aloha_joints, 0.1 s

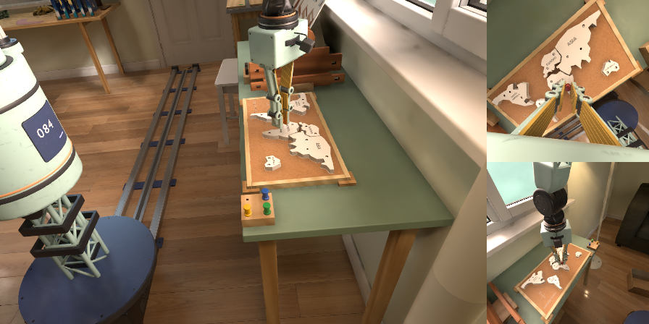R joints -3 51 112 0 17 49, 739 41 75, 0 0 -100, -72 -69 0, 14. Torso joints 168. Camera 660 -680 504, -4 78 -62, 99 -3 -10
[-0.057, 0.889, 1.963, 0.005, 0.291, 0.860, 0.08, 0.168]

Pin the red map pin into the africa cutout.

[-0.057, 0.902, 1.962, 0.004, 0.277, 0.860, 0.00, 0.168]
